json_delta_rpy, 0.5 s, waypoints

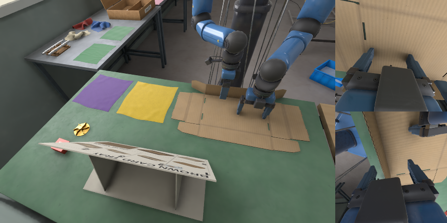R 323 -61 63, 2 -1 -100, 100 5 2, 90. L 395 72 15, 1 0 -100, 1 -100 0, 94. Base. Camera 911 -94 578, -59 -27 -76, -32 94 -9

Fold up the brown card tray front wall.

{"right": {"position": {"x": -16.0, "y": 0.8, "z": -36.6}, "rotation": {"roll": 0.0, "pitch": -4.8, "yaw": -0.1}, "grip": 0.84}, "left": {"position": {"x": -4.4, "y": 2.4, "z": -19.1}, "rotation": {"roll": 0.0, "pitch": 0.6, "yaw": -0.6}}, "base": {"forward": -0.1, "left": 0.0, "turn_left": 0.0}}
